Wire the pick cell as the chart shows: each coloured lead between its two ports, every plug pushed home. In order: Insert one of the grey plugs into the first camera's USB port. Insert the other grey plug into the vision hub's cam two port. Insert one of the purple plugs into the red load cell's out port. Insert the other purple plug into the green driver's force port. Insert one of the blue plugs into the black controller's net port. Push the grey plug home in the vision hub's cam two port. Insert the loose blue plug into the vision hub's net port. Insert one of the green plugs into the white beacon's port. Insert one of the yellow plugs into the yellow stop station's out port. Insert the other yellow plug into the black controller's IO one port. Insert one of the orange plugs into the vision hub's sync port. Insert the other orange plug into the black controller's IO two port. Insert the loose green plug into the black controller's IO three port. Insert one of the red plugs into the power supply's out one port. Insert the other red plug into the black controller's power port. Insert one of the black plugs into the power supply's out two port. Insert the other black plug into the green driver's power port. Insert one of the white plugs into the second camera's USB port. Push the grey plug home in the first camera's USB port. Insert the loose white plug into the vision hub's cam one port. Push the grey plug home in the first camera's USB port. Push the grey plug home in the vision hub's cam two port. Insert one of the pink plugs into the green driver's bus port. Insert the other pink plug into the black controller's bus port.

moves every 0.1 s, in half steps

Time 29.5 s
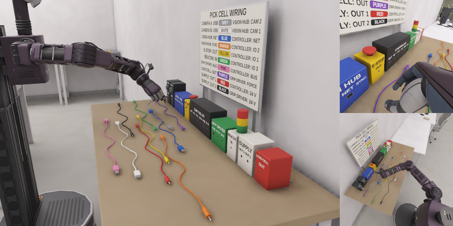C518 R488586561547585526546501411012t513522604i513557606m505537563r492534555l482533550e415529522

B492436520
B492441519
B492443518
B493447517
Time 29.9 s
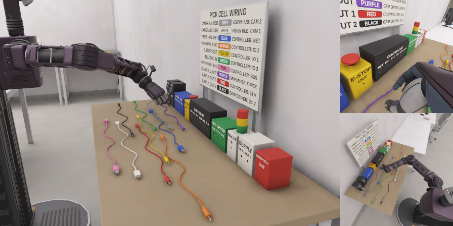C518 R493586546545585528551501414012t513522604i513557606m505537563r492534555l482533550e422529502

B494452515
B494457514
B495463512
B495468510
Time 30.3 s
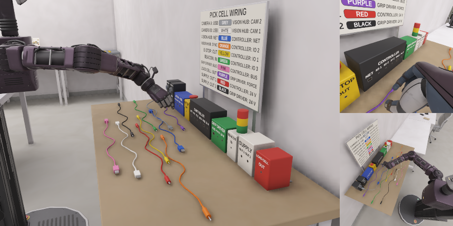C518 R496586535544585530555501416012t513522604i513557606m505537563r492534555l482533550e427529489

B496475508
B497480506
B499487504
B499494502
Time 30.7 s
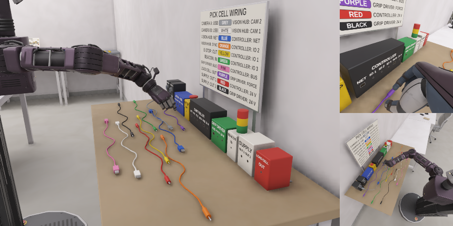C518 R498586529543585531556501417012t513522604i513557606m505537563r492534555l482533550e430529482

hold
hold
hold
hold
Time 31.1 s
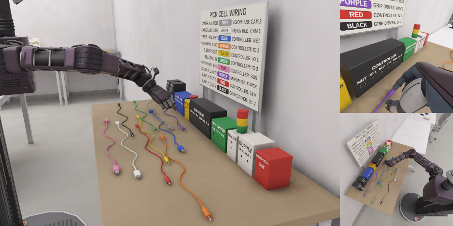C518 R498586530543585531556501417012t513522604i513557606m505537563r492534555l482533550e430529482

R498496501494490507500t500498500i500502500
R497492503487478515500
R497488503478466523500
R497490503473458528500
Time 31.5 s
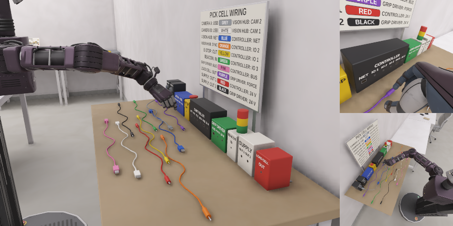C518 R498585530532590529566500425014t513520604i513558606m505537563r492534555l482533550e430528482

R496490506467454530500
R495494509465452529500
R495496509463454525500
R495498509462454522500
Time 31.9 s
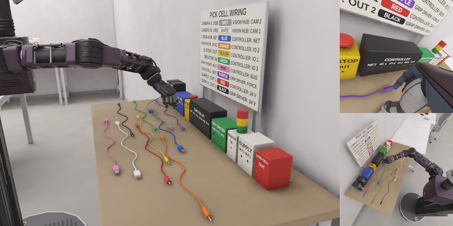C518 R497584530508599514585501448015t513520604i513558606m505537563r492534555l482533550e431525485

R493502510460454518500e504484533
R493506510458452514500
R493510510457452511500
R491516509456454509500
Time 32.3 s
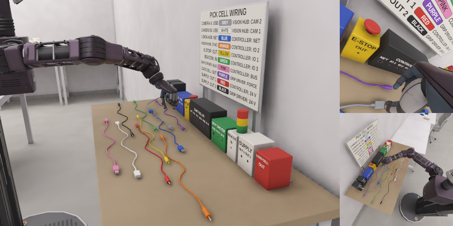C518 R495586531497599487597500477015t513520604i513558606m505537563r492534555l482533550e432523491

R491520509454454505500
R489522509455454503500
R487526510455454498500
R486526508456456496500
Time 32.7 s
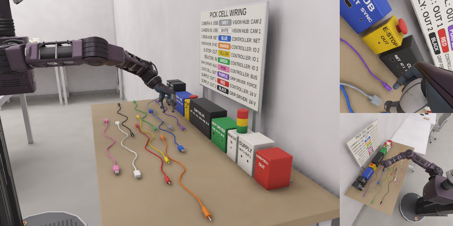C518 R494590532503591458600500507015t513520604i513558606m505537563r492534555l482533550e432524497

R490522507464462494500
R492516506473472494500e499498513
R494510505485484496500
hold
